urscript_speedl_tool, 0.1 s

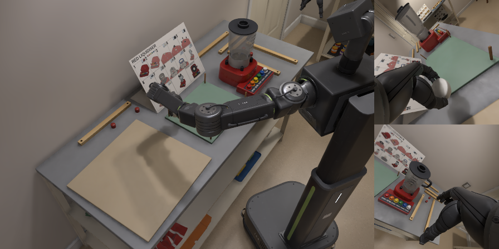R 540 765 1361, 0 100 0, -69 0 72, 81, tips 13 -10 103, 18 88 105, 3 90 105, -11 90 102, -24 88 86. L -69 1072 1056, 0 100 0, -56 0 -83, 43, tips 12 -11 104, 20 -66 105, 5 -66 105, -8 -34 48, -18 -34 43. Base. Camera 2051, -1 74 67, 100 1 0

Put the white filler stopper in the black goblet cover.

speedl(in_tool([0.000, 0.000, 0.000, 0.00, 0.00, 0.00]), a=5) # right
rq_move(0) # right
set_thumb([0.000, 0.000, 0.000]) # right
set_index([0.000, 0.000, 0.000]) # right
set_middle([0.000, 0.000, 0.000]) # right
set_ring([0.000, 0.000, 0.000]) # right
set_little([0.000, 0.000, 0.000]) # right
speedl(in_tool([-0.026, -0.197, -0.128, -0.03, 0.01, 0.04]), a=5) # left
rq_move(167) # left
set_thumb([0.000, 0.000, 0.000]) # left
set_index([0.000, 0.000, 0.000]) # left
set_middle([0.000, 0.000, 0.000]) # left
set_ring([-0.009, -0.009, -0.009]) # left
set_little([-0.002, -0.009, 0.001]) # left
set_base([0.000, 0.000, 0.00])
